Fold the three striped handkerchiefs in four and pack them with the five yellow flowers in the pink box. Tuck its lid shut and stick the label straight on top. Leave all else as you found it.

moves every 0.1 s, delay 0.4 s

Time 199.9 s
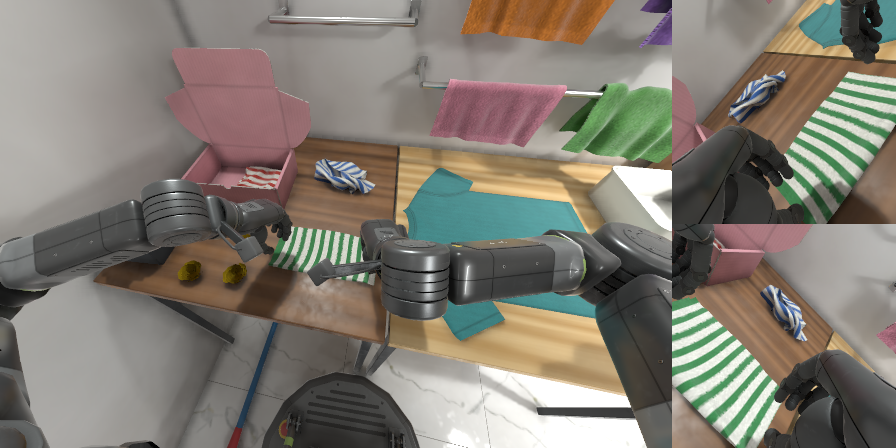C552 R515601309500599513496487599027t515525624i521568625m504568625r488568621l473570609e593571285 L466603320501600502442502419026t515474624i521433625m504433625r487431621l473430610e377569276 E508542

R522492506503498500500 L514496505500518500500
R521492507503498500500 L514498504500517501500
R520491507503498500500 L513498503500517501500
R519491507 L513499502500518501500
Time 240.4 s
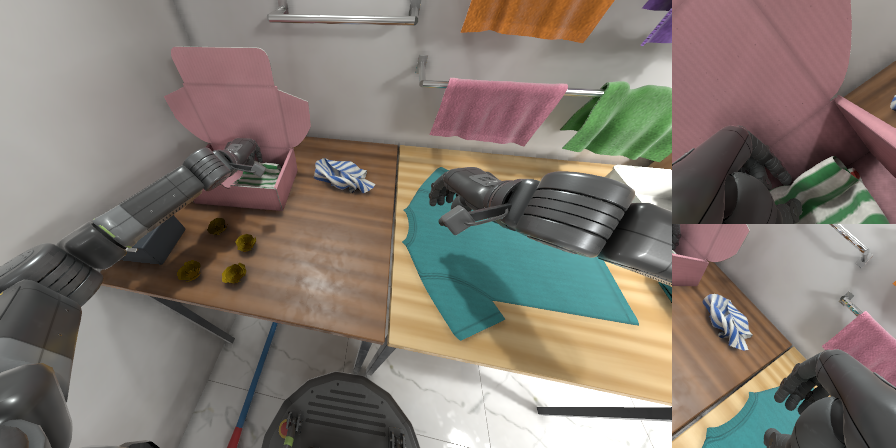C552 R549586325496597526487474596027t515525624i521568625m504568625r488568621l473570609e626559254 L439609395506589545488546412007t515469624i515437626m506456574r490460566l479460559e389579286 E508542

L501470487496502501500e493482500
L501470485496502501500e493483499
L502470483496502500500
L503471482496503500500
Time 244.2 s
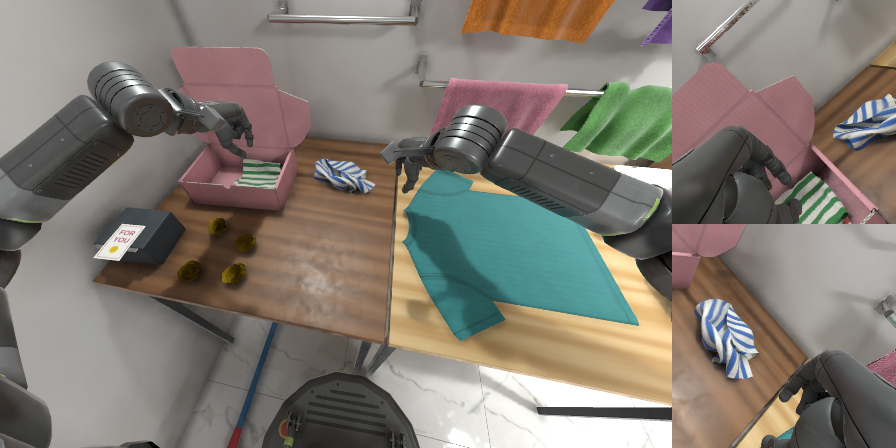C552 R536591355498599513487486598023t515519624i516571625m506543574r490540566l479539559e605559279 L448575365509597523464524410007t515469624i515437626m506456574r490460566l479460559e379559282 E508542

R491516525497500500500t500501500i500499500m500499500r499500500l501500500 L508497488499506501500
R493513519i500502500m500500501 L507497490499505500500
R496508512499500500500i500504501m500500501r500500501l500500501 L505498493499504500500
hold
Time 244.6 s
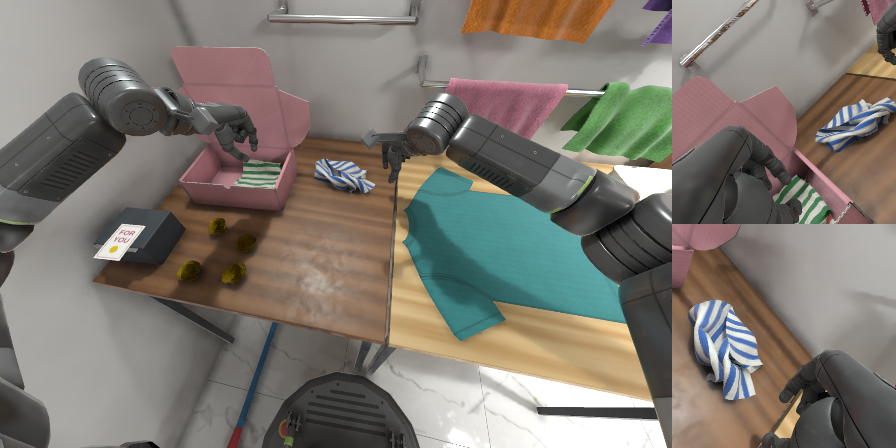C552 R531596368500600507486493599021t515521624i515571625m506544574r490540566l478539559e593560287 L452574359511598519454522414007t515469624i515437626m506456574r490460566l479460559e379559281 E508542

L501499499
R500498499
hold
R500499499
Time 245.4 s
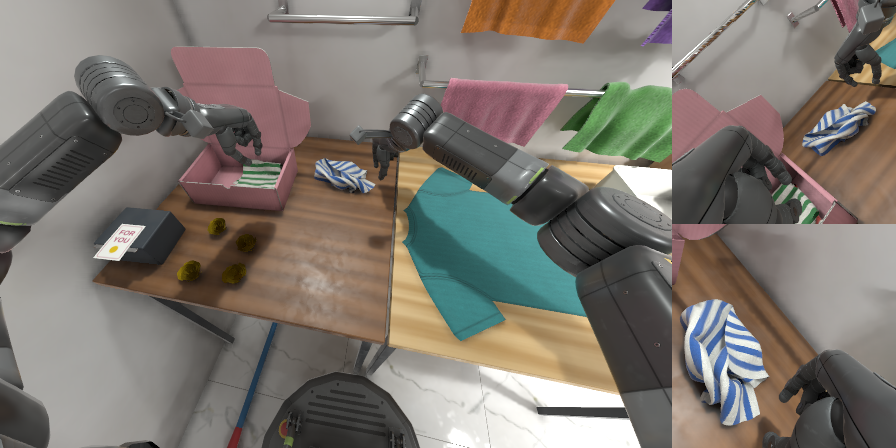C553 R528602377500600503486497599020t515522624i515571626m506544574r490540566l479539560e584562291 L454573356512598517448521417007t515469624i515437626m506456574r490460566l479460559e379559281 E508542

L501499499
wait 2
R498500500500501500500t500502500i500498500
R495502501500502500500t500507499i500493499m500500499r500500498l500500498
R491505503499504500500t500502500i500498500m499500500r500500499l500500499
R490508504499505500500t500505499i500495499m500500499
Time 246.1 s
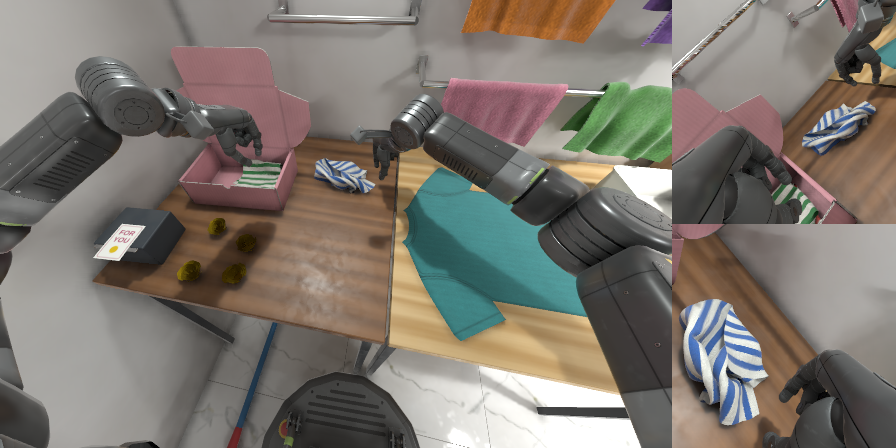C553 R528602377500600503486497599020t515522624i515571626m506544574r490540566l479539560e584562291 L454574355512598517448521417007t515469624i515437626m506456574r490460566l479460559e378559281 E508542

R489510504499506500500t500499500i500501500m500500501r500500501l500500501
R491512503499506500500e483500505
R492512503499505500500t500498501e484501504
R495512502499504500500
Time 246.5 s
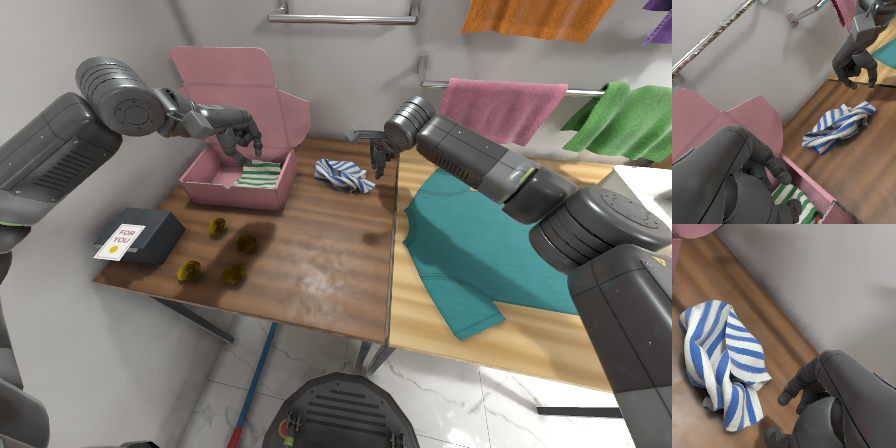C552 R525604378500600502490498599014t515526624i515567625m506543574r490540565l478539559e581562292 L454574355512598517448520417007t515469624i515437626m506456574r490460566l479460559e378559281 E508542

R496514501
R498513500500501500500
R499511500
R500508499
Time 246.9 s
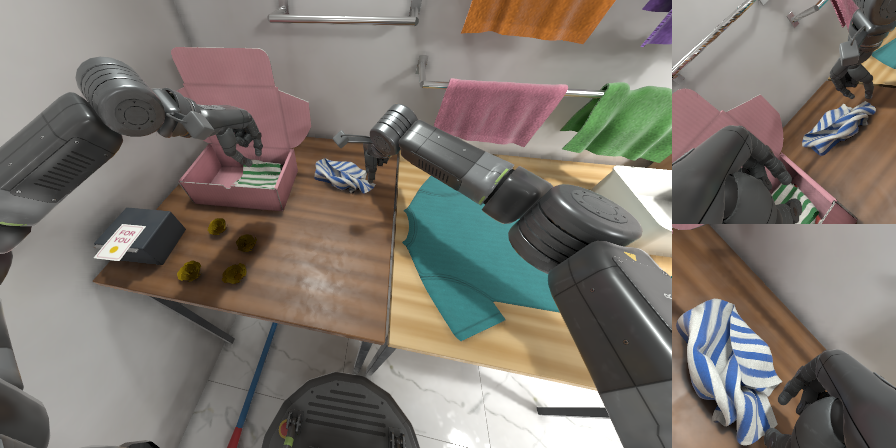C552 R522609380500600501497499600015t515525624i516568625m506543574r490540566l478539560e575563294 L454574355512598517448521417007t515469624i515437626m506456574r490460566l479460559e379559281 E508542

R500504499
hold
R501499499
hold
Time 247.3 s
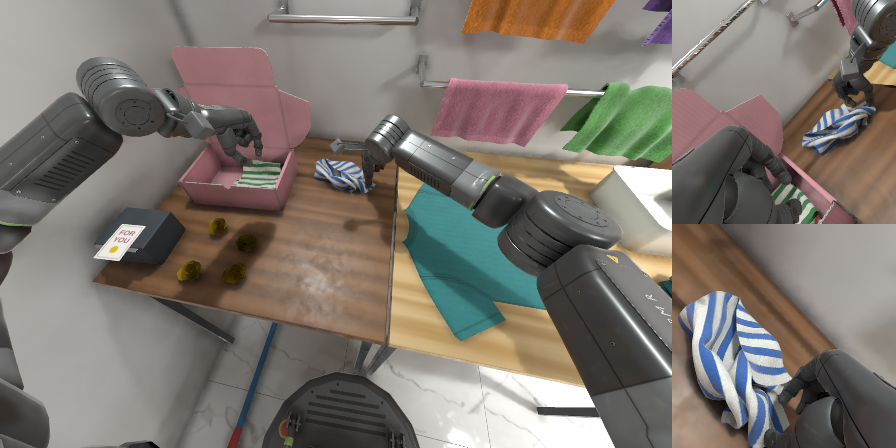C552 R521614380500600500499500600015t515525625i516568625m506543574r490540566l478539560e572565294 L454574355512598517448520417007t515469624i515437626m506456574r490460566l479460559e379559281 E508542

hold
R501499499
R500501499
R500502500
R500502499
R500502499
R500502499
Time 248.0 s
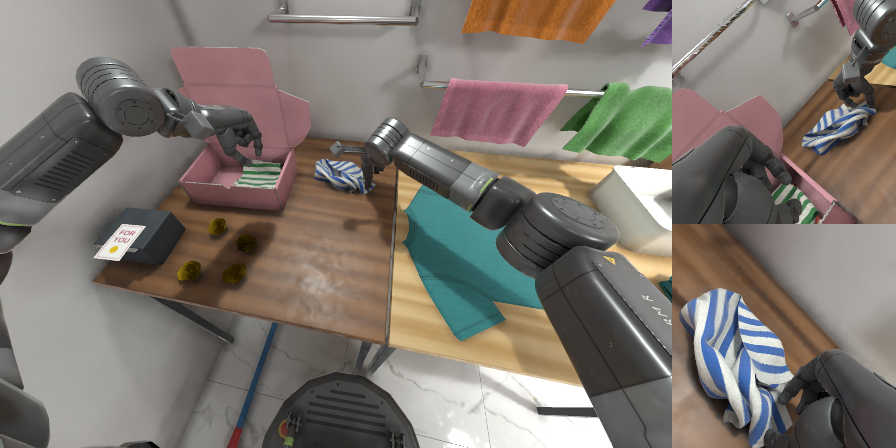C552 R521615380500600500499500600015t515525625i516568625m506543574r490540566l478539560e572566294 L454574355512598517448521417007t515469624i515437626m506456574r490460566l479460559e379559281 E508542

hold
hold
hold
R501500499
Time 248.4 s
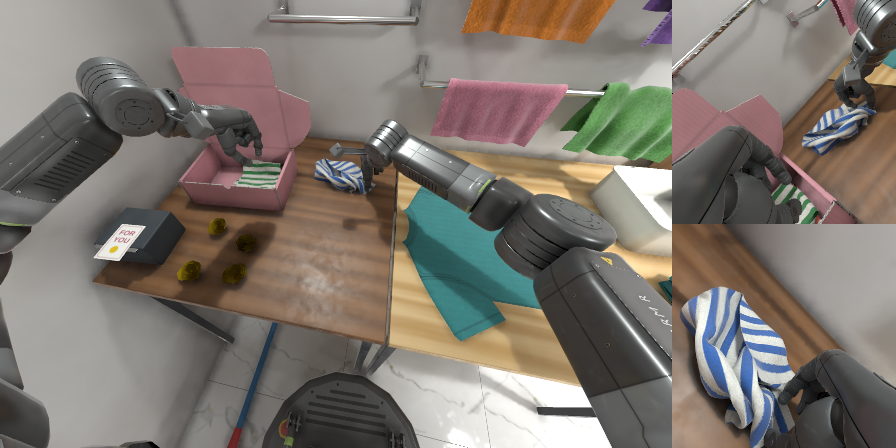C552 R520617380500600500499500600015t515525625i516568625m506543574r490540566l478539560e572567294 L454574355512598517448521417007t515469624i515437626m506456574r490460566l479460559e379559281 E508542

R501501499
R501503499
R500503498
R501504498
R501505499
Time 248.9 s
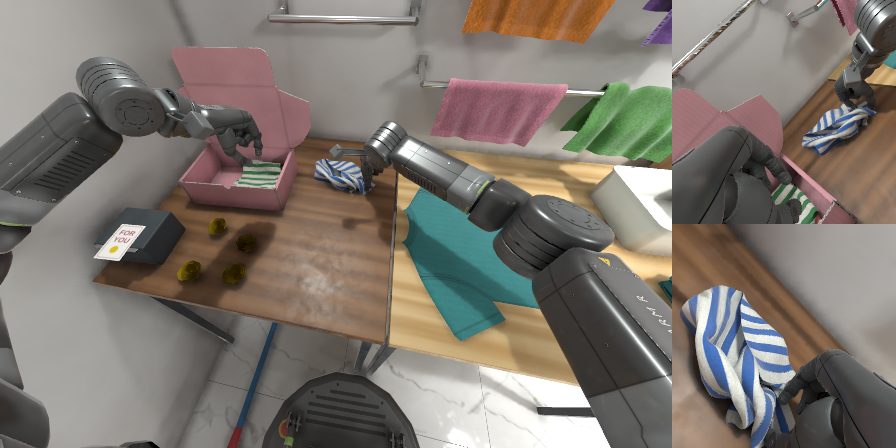C552 R520618381500600500499500600015t515525625i516568625m506543574r490540566l478539560e571567294 L454574355512598517448521417007t515469624i515437626m506456574r490460566l479460559e379559281 E508542

hold
hold
hold
R501504498t501500500
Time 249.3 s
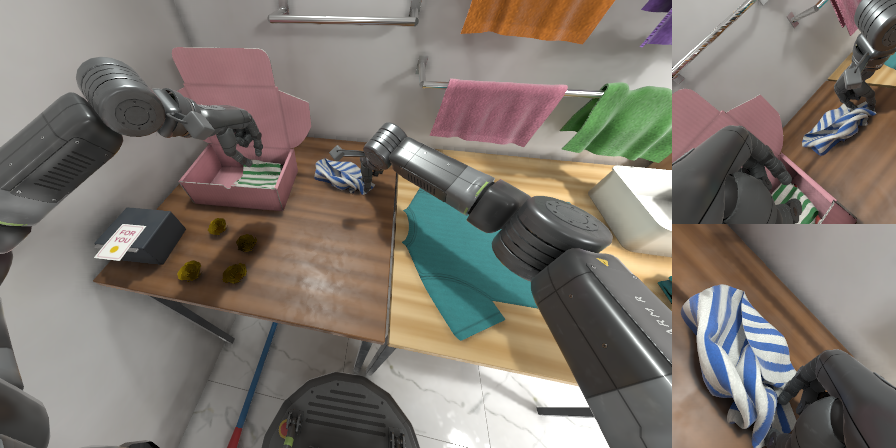C552 R520618381500600500499500600015t515526624i516568625m506543574r490540566l478539560e571568294 L454574356512598517448521417007t515469624i515437626m506456574r490460566l479460559e379559281 E508542

hold
hold
Rt502500500i499501500
R502504499499500500500
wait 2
Rt501503500i500498500m500500499
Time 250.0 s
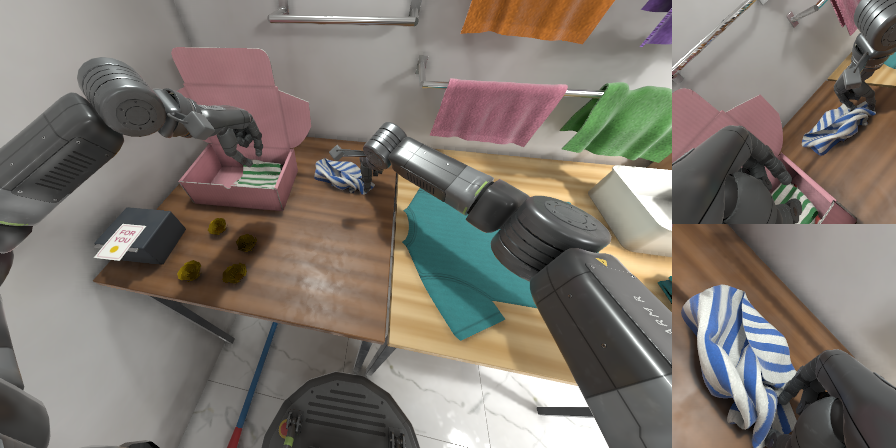C552 R520618381500600500498500600015t514525624i515568625m506543574r490540566l478539560e571568294 L454574356512598517448520417007t515469624i515437626m506456574r490460566l479460559e379559281 E508542

Rt501507499i501494499m500500497r500501498l501500498
Rt501508499i501493499r500500497
Rm500500497r500500497l501500497
Rt500502500i500498500m500500497r500500497
Rm500500497r500500497l500500498
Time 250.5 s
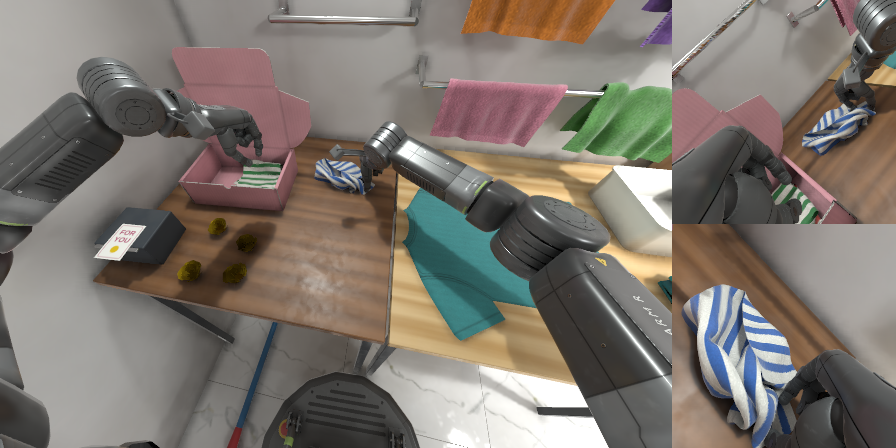C552 R520618381500600499498500600015t515525624i515568625m506543574r490540566l478539560e570568294 L454574356512598517448521417007t515469624i515437626m506456574r490460566l479460559e379559281 E508542

Rt500499500i500501500m500500497r500501498l500501498
Ri500501501m500500499
Rt500503500i500498500
Rt500506499i500494499m500501499r500501499l500500499
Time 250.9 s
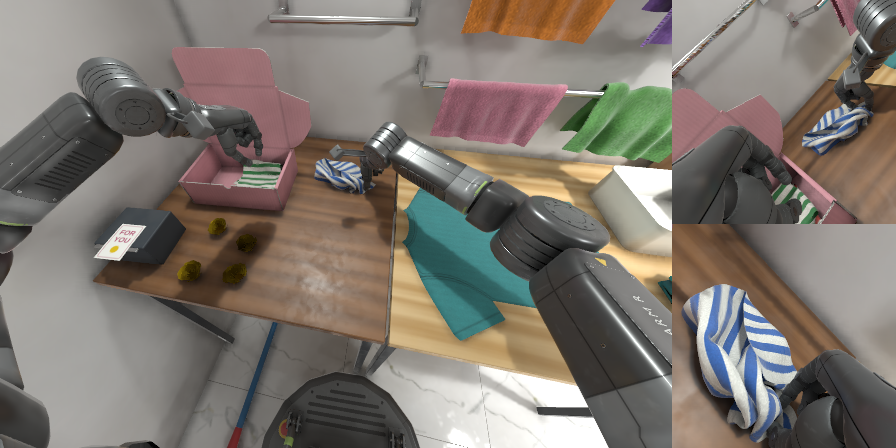C552 R520618381500600499498501600005t515532623i516562624m506544570r490540563l479539557e570568294 L454574356512598517448521417007t515469624i515437626m506456574r490460566l479460559e379559281 E508542

R502504498t500507499m500500497r500501498l500501498
Rt501506499i501494499m500500497r500501497
Ri501495499m500500497l500501498
R501504498t500503499m500501498r499501498l500501498
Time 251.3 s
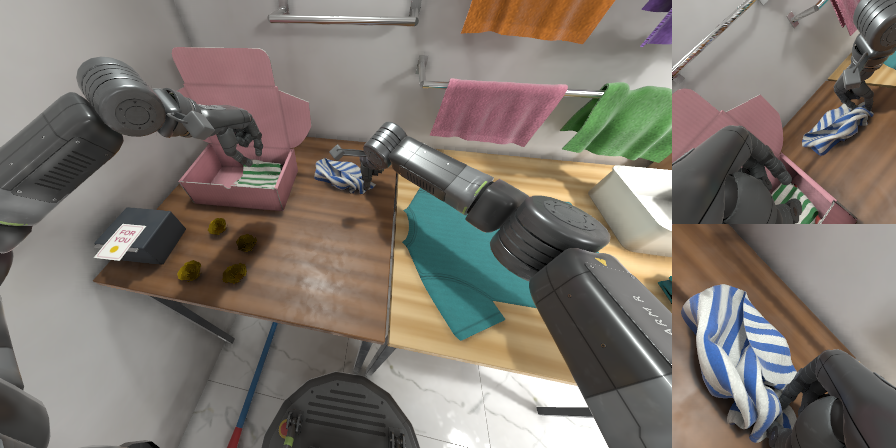C552 R520618381500600500498500600004t515533623i516561624m507543568r490541561l479540555e570568294 L454574356512598517448521417007t515469624i515437626m506456574r490460566l479460559e379559281 E508542

Rt500503499i500496499r499501498
Rm500501499
hold
R501499499500500500500
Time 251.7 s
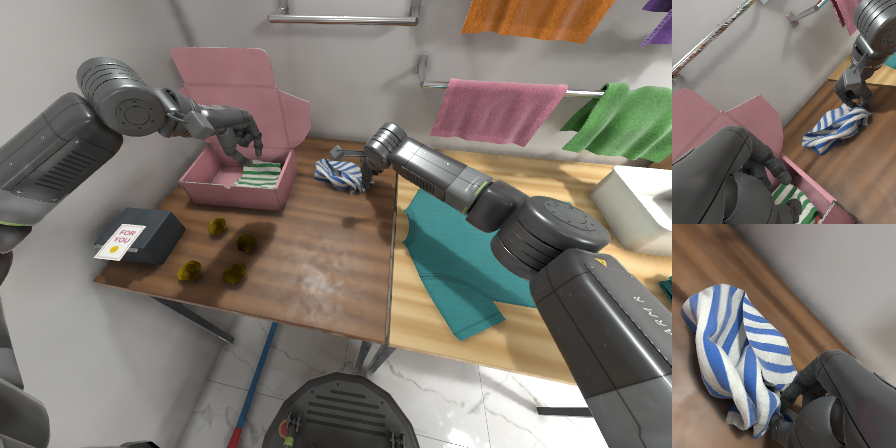C552 R520618381500600500498500600000t516539622i517556623m507544564r490542558l478541552e571568294 L454574356512598517448521417007t515469624i515437626m506456574r490460566l479460559e379559281 E508542

R501499498i500497499
R501499498499500500500
R501496497
R501492497
R500488498
R500487499
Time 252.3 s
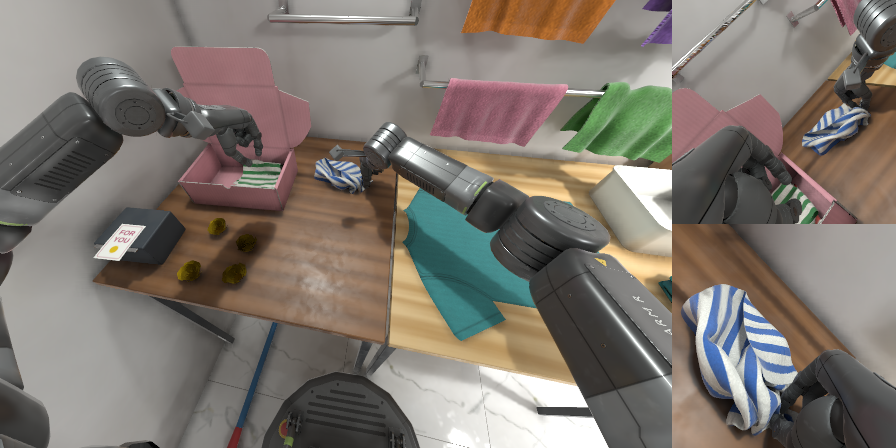C553 R520618381500600500498500600000t516540622i516555623m507545563r490543556l478542551e571568294 L454574355512598517448520417007t515469624i515437626m506456574r490460566l479460559e379559281 E508542

R499487499
R499488498
R499488498
R500488498
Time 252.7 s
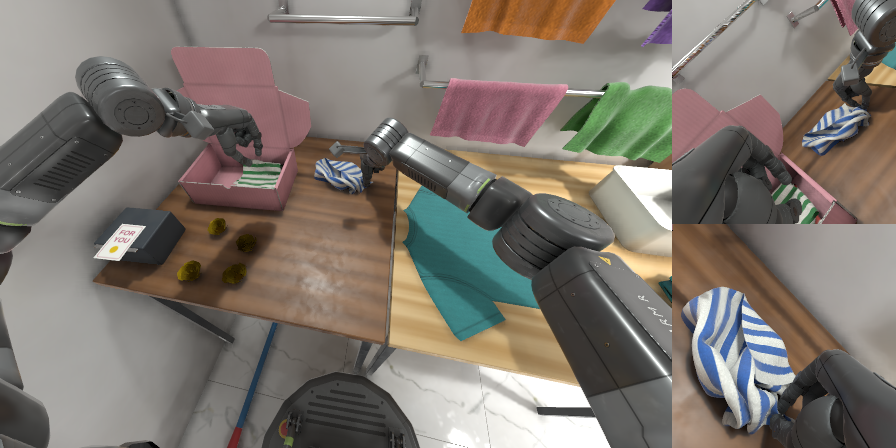C552 R520616380500600499498501600000t516540622i516555623m507545563r490543556l478542551e571567294 L454574355512598517448521417007t515469624i515437626m506456574r490460566l479460559e379559281 E508542

R500488498
R499489498
R499491498
R499493498
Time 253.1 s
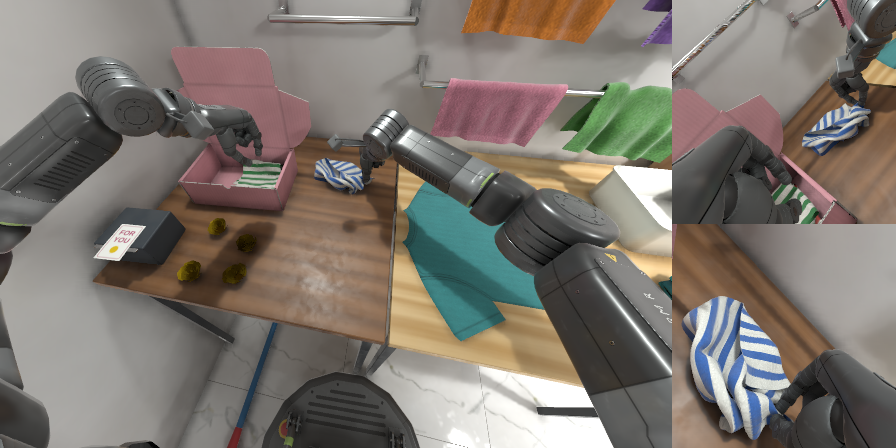C552 R520611380500600499498501600000t516540622i516555623m507545563r490543556l478542551e571565294 L454574355512598517448521417007t515469624i515437626m506456574r490460566l479460559e379559281 E508542

hold
hold
hold
hold
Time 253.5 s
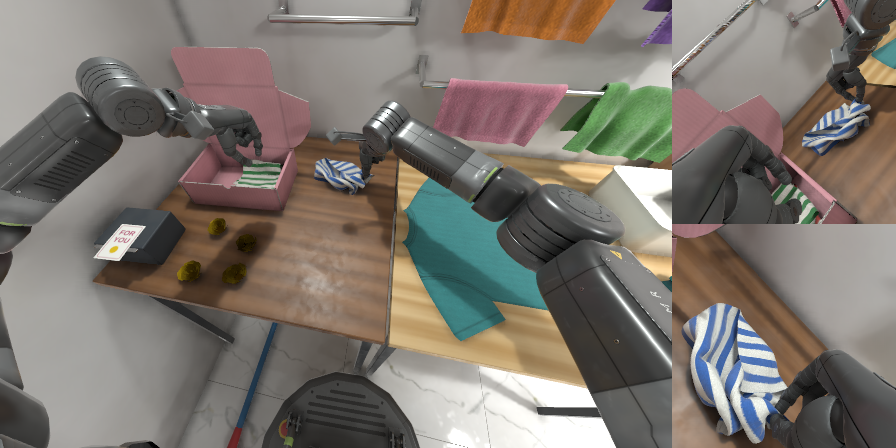C552 R519608380500600499498501600000t516540622i516555623m507545563r490543556l478542551e571563295 L454574355512598517448521417007t515469624i515437626m506456574r490460566l479460559e379559281 E508542

R500495499501500500500
R498490498
R497484498502500500500
R495482497503499500500
R495479497504499500500
R494477497503499500500
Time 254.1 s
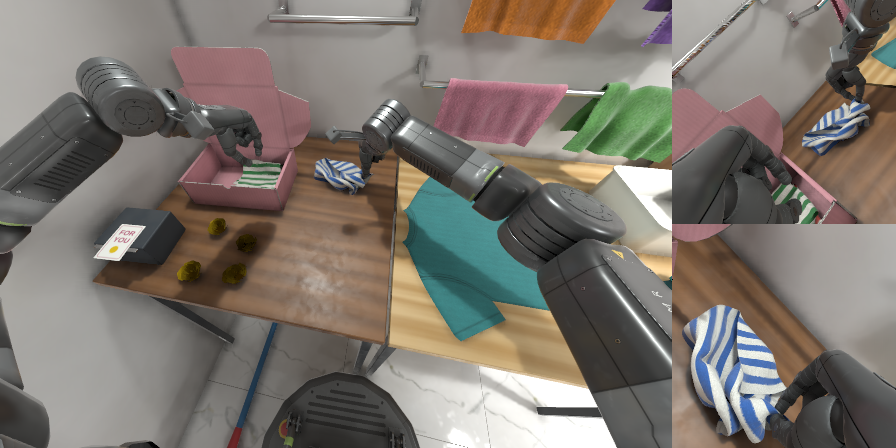C552 R519606380500600500498500600000t516540622i516555623m507545563r490543556l478542551e571563295 L454574355512598517448520417007t515469624i515437626m506456574r490460566l479460559e379559281 E508542

R495476497503499500500e500488501
R494477496503499500500e500488501
R495478496504499500500e501489501
R494478496503498500500
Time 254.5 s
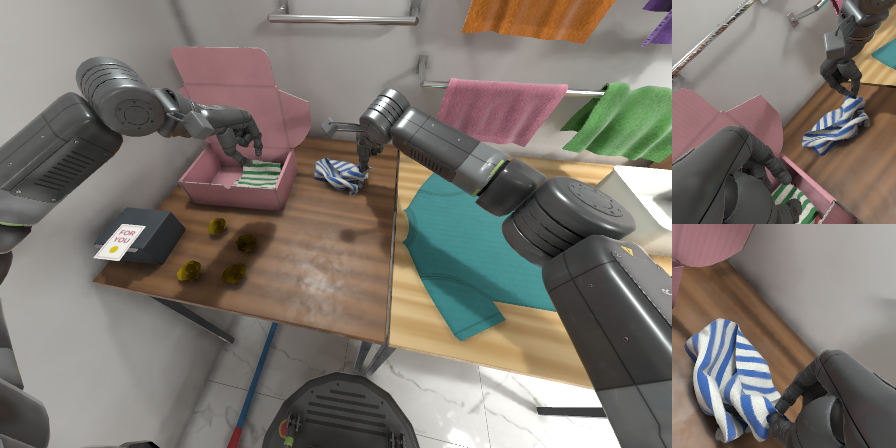C552 R517599379500600503497497600000t516540622i516555623m507545563r490543556l478542551e572560295 L454574355512598517448521417007t515469624i515437626m506456574r490460566l479460559e379559281 E508542

R495477496504498501500
R495476495505498501500
R496477494505497501500
R495477494505497500500
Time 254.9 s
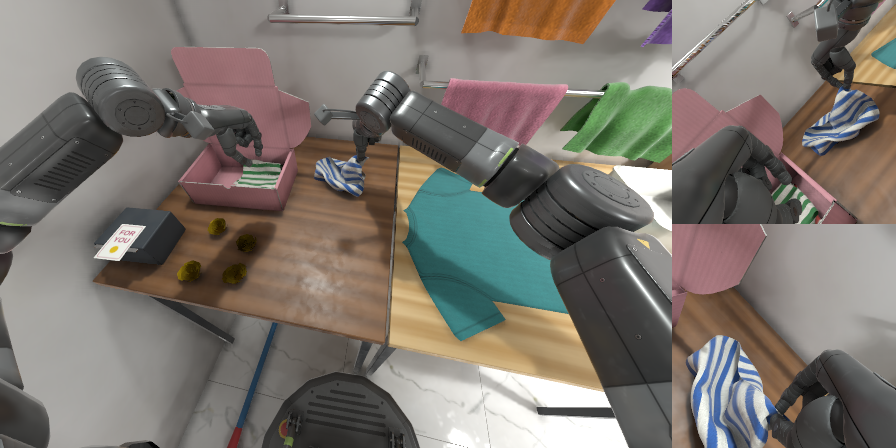C552 R514591378500600508496492600000t516540622i516555623m507545563r490543556l478542551e572556295 L454574355512598517448520417007t515469624i515437626m506456574r490460566l479460559e379559281 E508542

R495478494505497501500
R494478494505497501500
R495478494505497501500
R496479494505497500500
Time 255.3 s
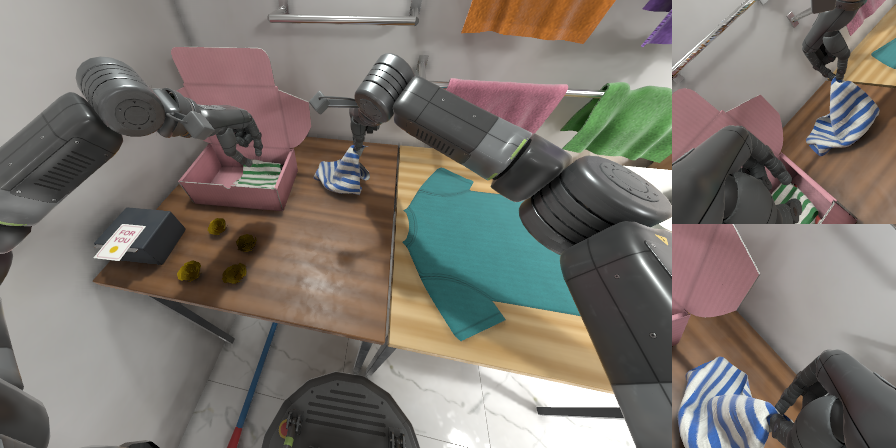C552 R512582377499599514492486599000t516540622i516555623m507545563r490543556l478542551e574553295 L454574355512598517448521417007t515469624i515437626m506456574r490460566l479460559e379559281 E508542

R498483495504498500500
R498488496503499500500
R499493497
Re500496500
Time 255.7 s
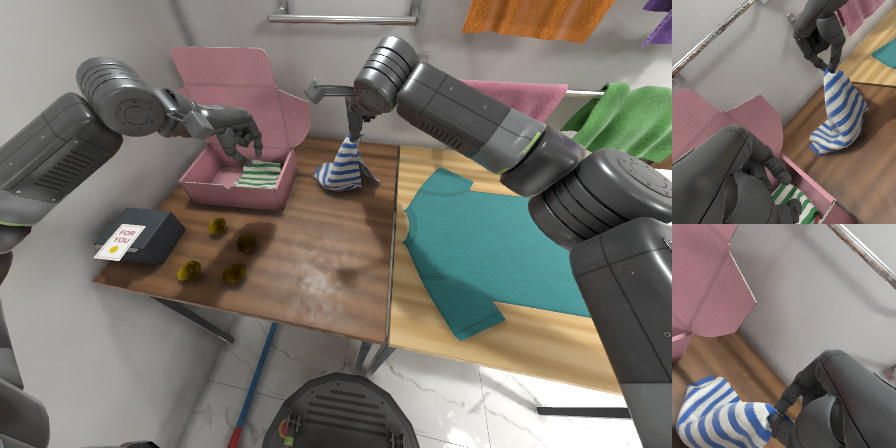C552 R509574375497598521489479597000t516540622i516555623m507545563r490543556l478542551e575550295 L454574355512598517448521417007t515469624i515437626m506456574r490460566l479460559e379559281 E508542

hold
hold
hold
hold
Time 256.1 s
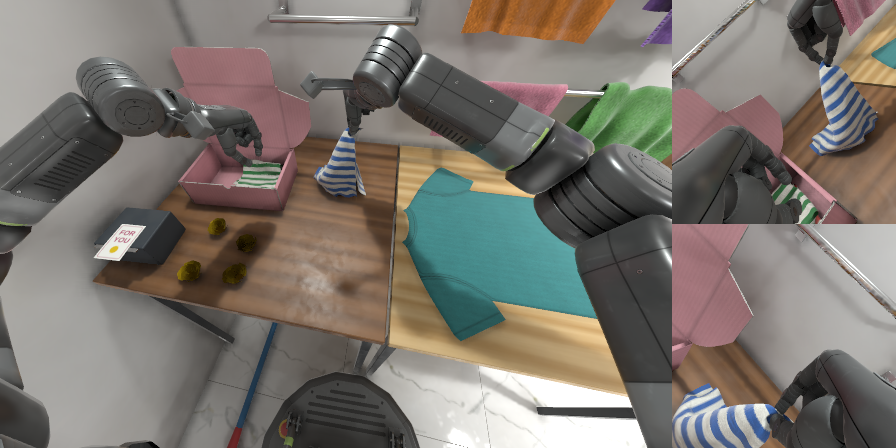C552 R508570375497597524487476596000t516540622i516555623m507545563r490543556l478542551e576549295 L454574355512598517448521417007t515469624i515437626m506456574r490460566l479460559e379559281 E508542

hold
hold
hold
hold
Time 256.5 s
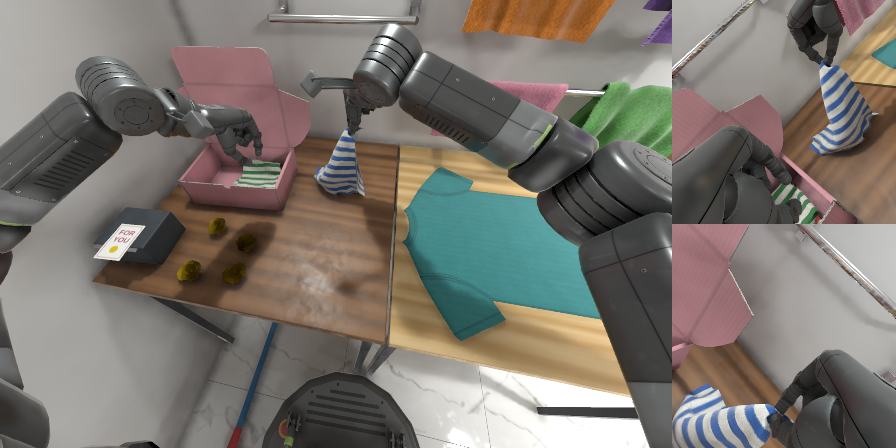C553 R508570374497597524487476596000t516540622i516555623m507545563r490543556l478542551e576548294 L454574355512598517448521417007t515469624i515437626m506456574r490460566l479460559e379559281 E508542

hold
hold
hold
hold
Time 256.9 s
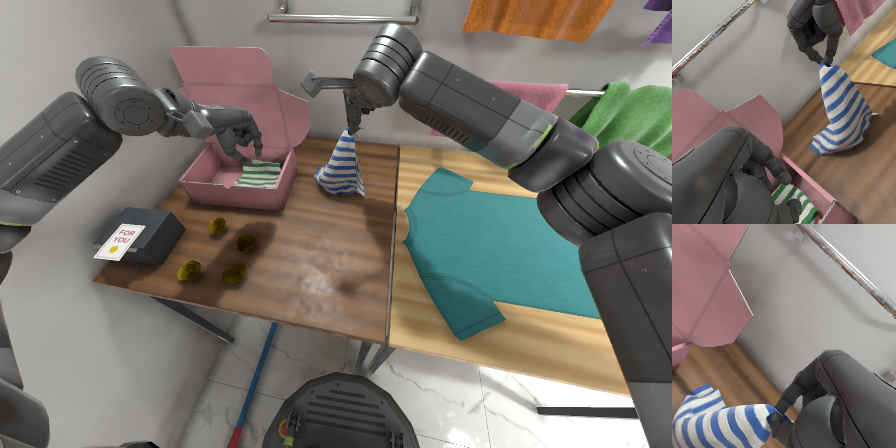C553 R508570374497597524487476596000t516540622i516555623m507545563r490543556l478542551e576548294 L454574355512598517448521417007t515469624i515437626m506456574r490460566l479460559e379559281 E508542

R501498499 L501499499
R501496499e498503499
R501492498e495505499 L501500499
R501489498e494504498 Le500494497
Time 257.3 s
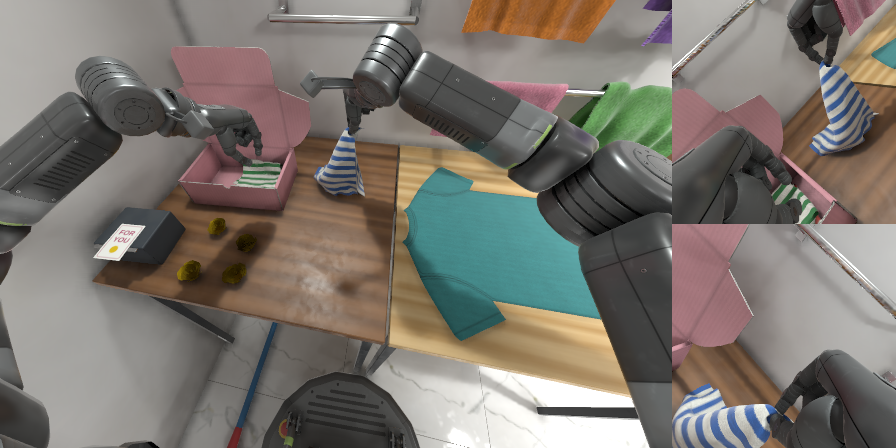C553 R508570374497597524487476596000t516540622i516555623m507545563r490543556l478542551e576548294 L454574355512598517448521417007t515469624i515437626m506456574r490460566l479460559e379559281 E508542

R501488498501500500500e494500497 Le500492496
R501486499e493496496 Le500490495
R500483499e492492495 Le501488494
R500481498e491490494 Le501487494
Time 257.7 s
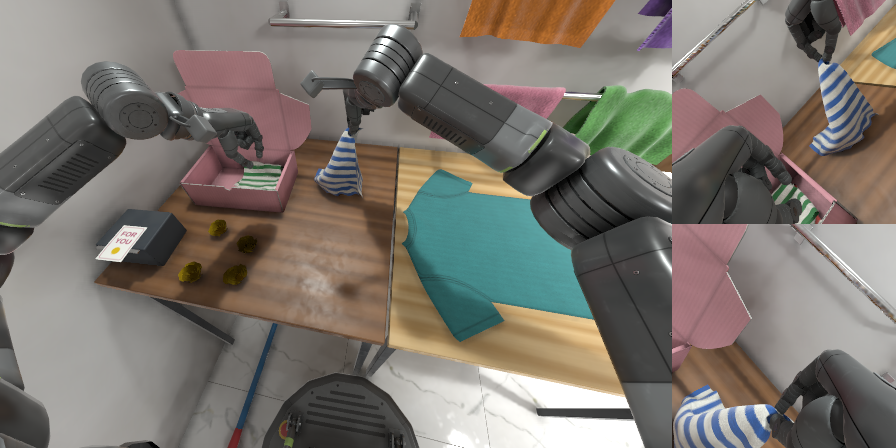C552 R508569375497597524487476596000t516540622i516555623m507545563r490543556l478542551e576550295 L454575356512598517448521417007t515469624i515437626m506456574r490460566l479460559e379560281 E508542

R501479498e491487494 Le501485494
R502478499e491485494 L501500499e501484494
R501478499e491485494 Le501485494
R501476499e490484494 Le502485494
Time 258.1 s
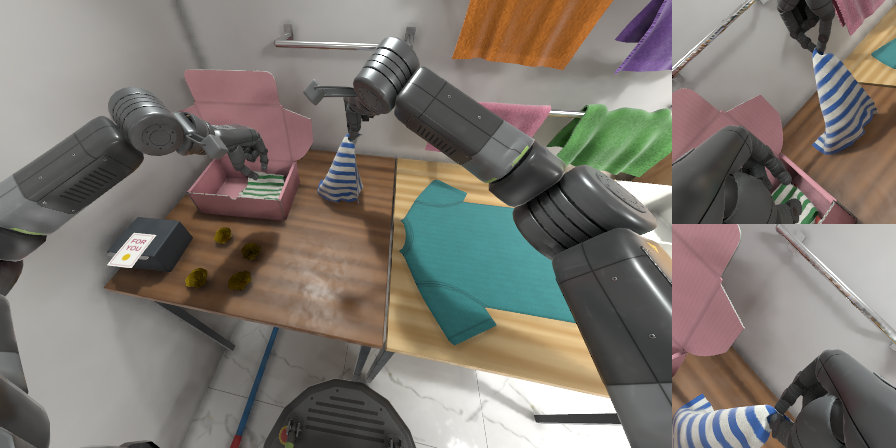C550 R509570379497597525487475596000t516540622i516555623m507545563r490543556l478542551e574556297 L455582360512598517448520417007t515469624i515437626m506456574r490460566l479460559e379562283 E508542

R501476499e490482494 Le502484494
R501475499e491481494 Le502483494
R500476499e491481495 Le502483495
R501477499e491482495 Le502484496
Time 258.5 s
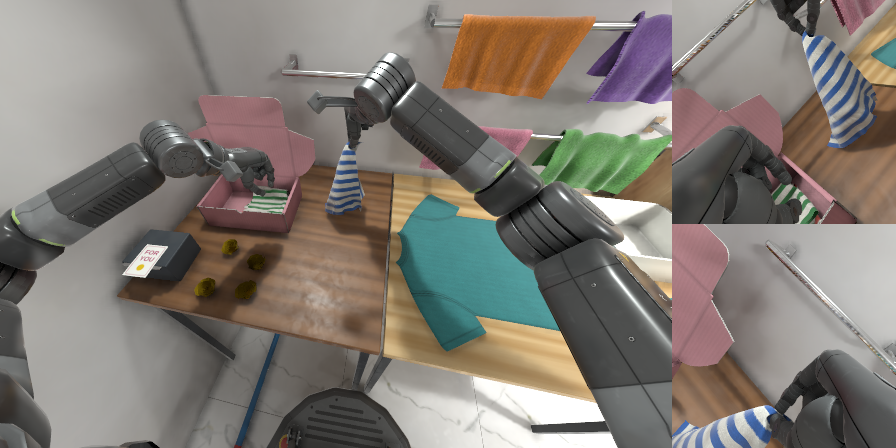C548 R510571384497597525487475596000t516540622i516555623m507545563r490543556l478542551e572559300 L456592365512598517448520417007t515469624i515437626m506456574r490460566l479460559e380566285 E508542

R501477499e491482495 L501498499e502485496
R501478499e491482495 Le503484496
R501479499e492482495 Le503483496
R501481499e493483496 Le502484497
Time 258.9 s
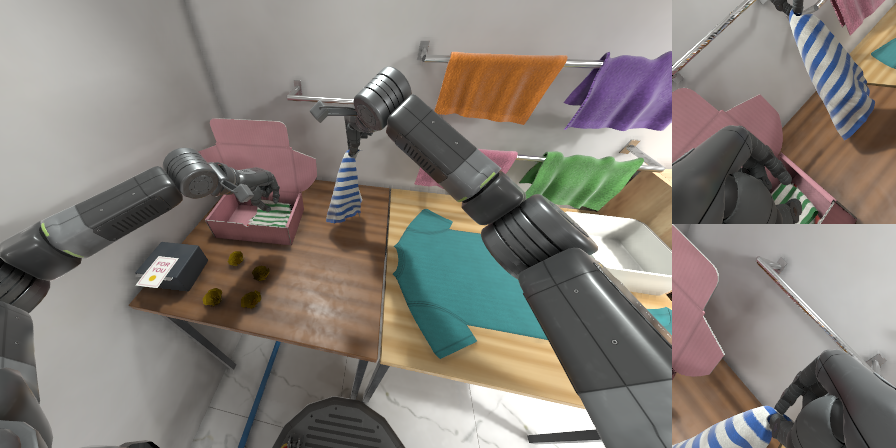C546 R511572388497597525487475596000t516540622i516555623m507545563r490543556l478542551e569563302 L457602369512598517448520417007t515469624i515437626m506456574r490460566l479460559e382570288 E508542

R501483499e493486497 Le502487497
R501486499e493490498 Le502490498
R501487499e493492498 L501498499e502492498
R501490499e494495499 Le501494499
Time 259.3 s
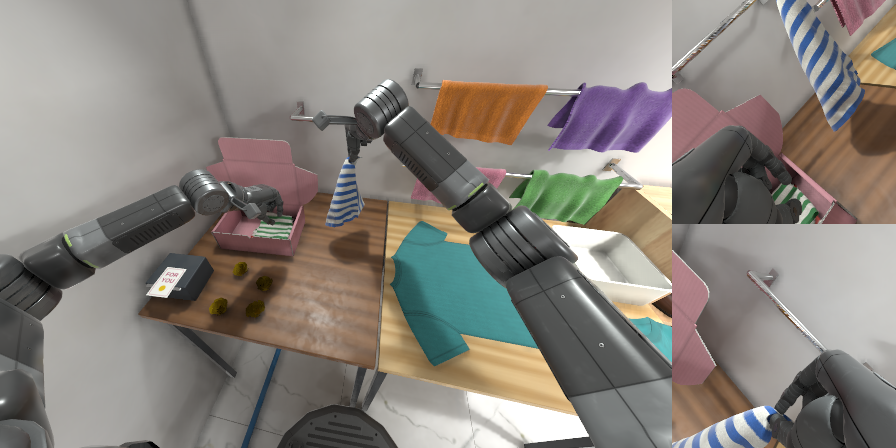C544 R511575392497597525487475596000t516540622i516555623m507545563r490543556l478542551e566566303 L457612373512598517448520417007t515469624i515437626m506456574r490460566l479460559e383574290 E508542

R501492499e493498499 L501497499
Re494501499
hold
hold
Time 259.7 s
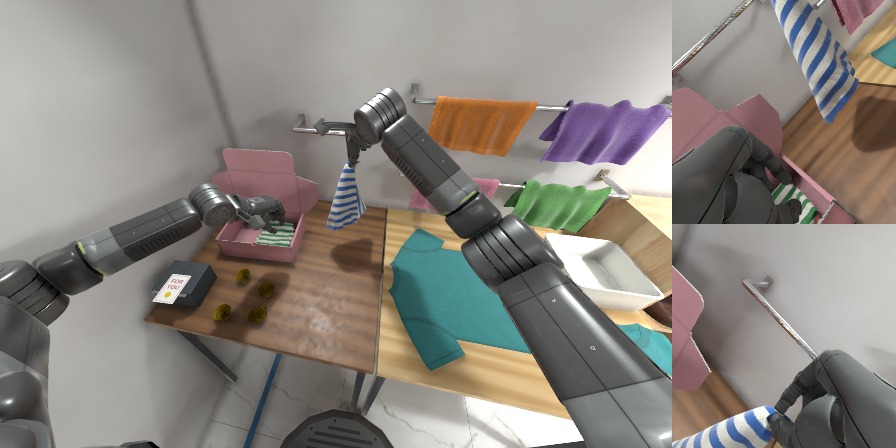C544 R511576393497597525487475596000t516540622i516555623m507545563r490543556l478542551e564568304 L457619374512598517448520417007t515469624i515437626m506456574r490460566l479460559e384575290 E508542

R501498498500500500500
hold
hold
hold
